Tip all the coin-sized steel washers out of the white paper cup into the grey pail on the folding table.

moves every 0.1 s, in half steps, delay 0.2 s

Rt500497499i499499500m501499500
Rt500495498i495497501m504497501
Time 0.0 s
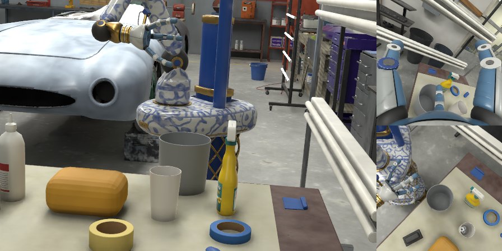C513 R490537718598506481481505402142t500418647i571541647m429541647e457489792

Ri495497501m505497501
Ri494497501m505497501
Ri494497500m505497500
Ri494497500m505497500
Ri494497500m505497500
Ri494496500m506497500
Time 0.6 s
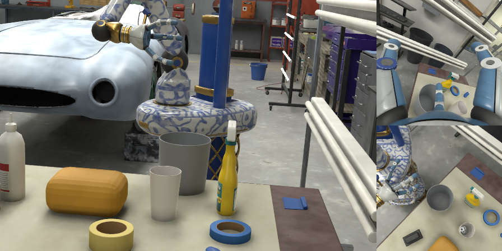C513 R490537718598506481481505402140t500413645i563537648m436537648e457489792

Ri494496499m506497499
Ri494496499m506497499
Ri495497499m505497499
hold
hold
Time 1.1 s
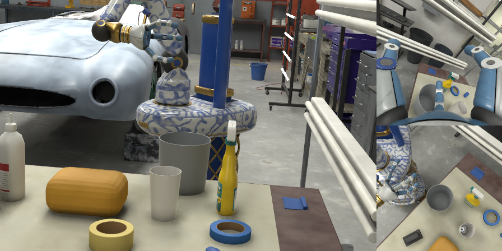C513 R490537718598506481481505402124t500413645i553530647m446531647e457489792

R500502497t500499500
R504512482502506501500t500498499
R507524462502512504500t500498499
R509540439502518504500t500498499
R511554420504524505500
R511562407504528508500
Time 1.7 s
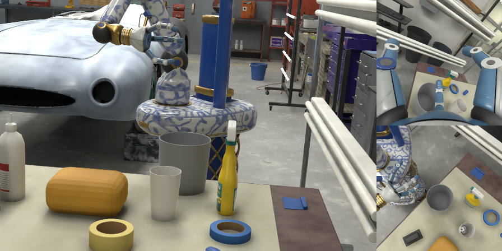C513 R491540714597507477477505403122t500412644i551529647m448530647e455490790

R509566401504532511500
R506572398505534509500
R501574397505536509500
R497574399506536512500
R495574402506536512500
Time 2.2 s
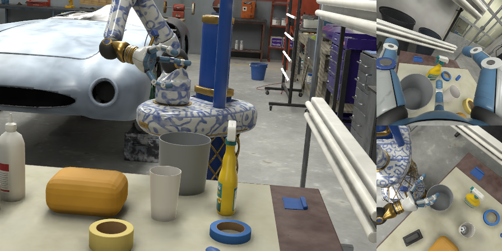C513 R493557688588514455454507412123t500410644i551529647m448530647e447497779

R491576401507538511500
R485578402507540511500
R482578405506540512500
R480578411504538511500
R480574418505536509500
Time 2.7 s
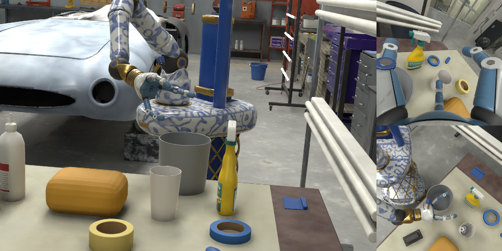C513 R491578660568524431428506431123t500410644i551529647m448530647e443509764

R478566430505534509500
R480554444505528509500
R483544454504524508500
R486534466504518505500
R490522477502514504500
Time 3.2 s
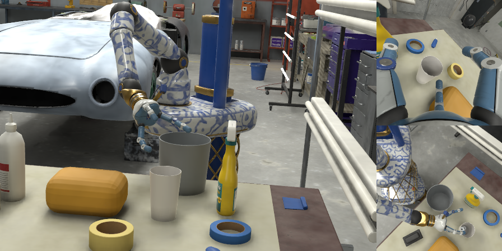C513 R485597639543532416411502455123t500410644i551529647m448530647e444521750

R494510488
hold
hold
hold
R497512498
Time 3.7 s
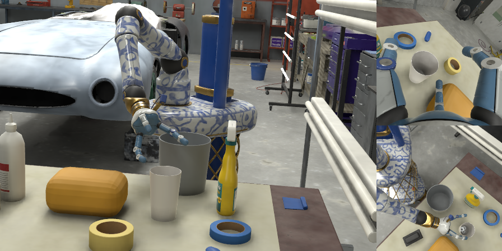C513 R483602633534534412407500464123t500410644i551529647m448530647e449524745

R496528495
R495544491
R497558488
R499568484
R501574483
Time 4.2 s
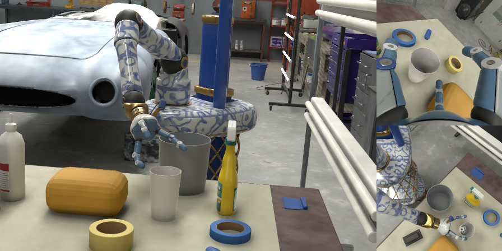C513 R482608632534535412407500464123t500410644i551529647m448530647e449528742

R505570481e501566473
R506562482
R508550483
R511542483
R509534485
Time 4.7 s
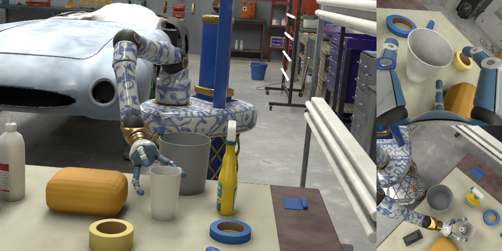C513 R482627627534534412407500464123t500410644i551529647m448530647e449544735

R508528486
R507518488
R506512492
R502506497
hold
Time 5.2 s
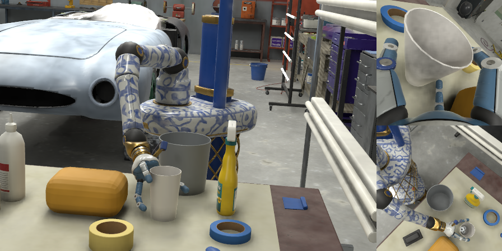C513 R485636623534534412407500464123t500410644i551529647m448530647e452554731

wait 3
Rt500502500i491495500m509495500
Rt500504502m507496501
Rt500505502m507496501
Rt500505502i494497501m505497501
Ri494497501m506497501
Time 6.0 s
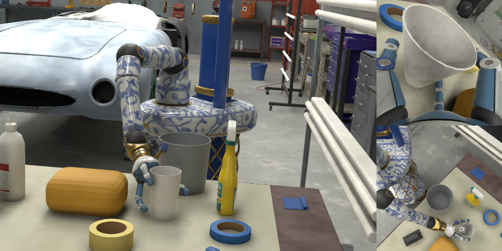C513 R485637622534534412407500464113t500412644i545526647m453527647e453555731

Rt500503501i494497501m506497501
Rt500503500i494496500m506497500
Rt500504501i494496500m506497500
Rt500504501i494496500m506497500
Rt500506501i494497500m505497500
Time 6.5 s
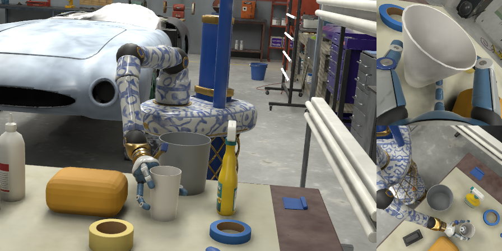C513 R485636622534534412407500464096t500419646i536521648m461522648e453555731

Ri494497500m505497500
Rt500506500i494496499m505497500
Rt500508501i495496499m505497500
Rt500510501m505496500
Rt500513502m504495500
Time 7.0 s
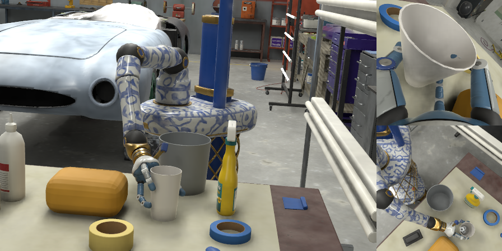C513 R485637622534534412407500464081t500425647i529518648m468519648e453555731

Rt500516502m504494500
Rt500517502
R500498500t500506501
R499488502t500501500i499497500m502496499
R499472504t500501500i499496500m502495499
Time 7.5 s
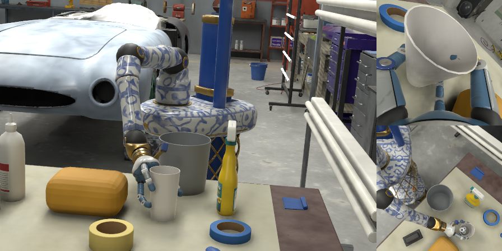C513 R485636622534534412407500464075t500433648i527519647m470520650e453555731

R498454509
R496440512i499498500
R495424519e486436525
R496410528501498498500
R498402542503494492500
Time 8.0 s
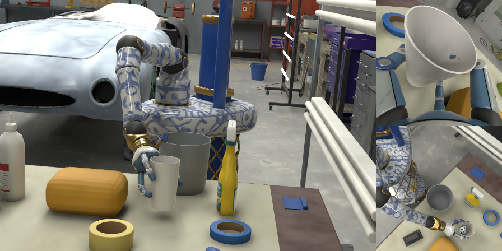C513 R485627624533534412407500464075t500432647i527517648m470518650e452546733

R501396554505490486500
R506404568511484483500
R514414579514480478500
R521428590518476474500
R528444598522474472500
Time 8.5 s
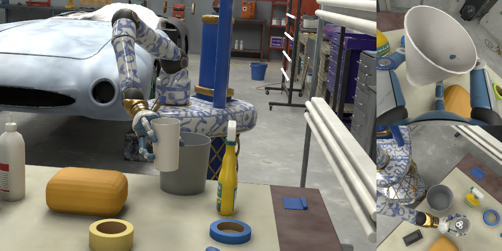C513 R485602637542535416409509459075t500431647i527517648m470518650e445524747

R536462604528472471500
R543476604531470473500
R547488605533470477500
R551496608533472480500
R555504606531476483500
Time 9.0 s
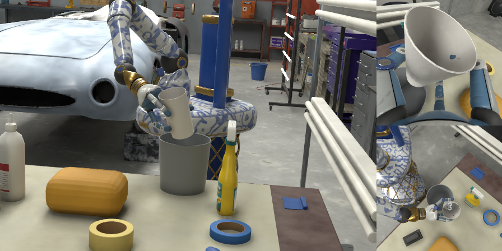C513 R494588664567538437426540446075t500431647i527517648m470518650e441510763

R557508603525478487500
R551510591519482492500
R544510577512488494500
R535510560508494496500
R525508542504496498500
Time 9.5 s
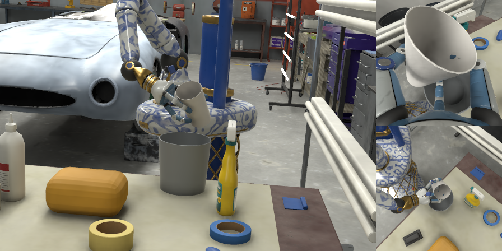C513 R509589692583541461444562445075t500431647i527517648m470518650e447503769

R514504521
R505502506
hold
hold
R500506500509504495500
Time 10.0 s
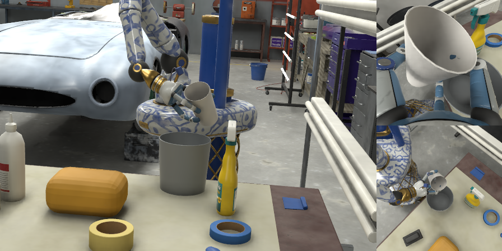C513 R514591701584541465446565446075t500431647i527517648m470518650e447501771

R500514500520508490500
R499522502531514483500
R500528503538520477500
R500528500544520473500
R500528500546520470500
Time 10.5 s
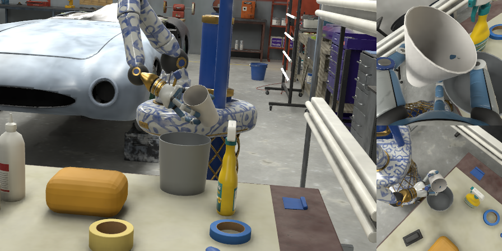C513 R514594702585539465449575459075t500431647i527517648m470518650e446504769

R500524500542518469500
R500518500536516473500
R500512497531514476500
R500506497527510475500
R500504497526508477500
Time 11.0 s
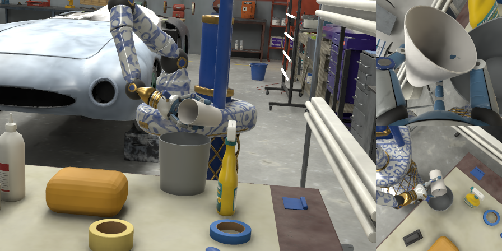C513 R514601701588530464469595501075t500431647i527517648m470518650e439513762

R498502496524508478500
R498500496523508480500
R496498495522506479500
R496496492523504480500
R496494492524504478500
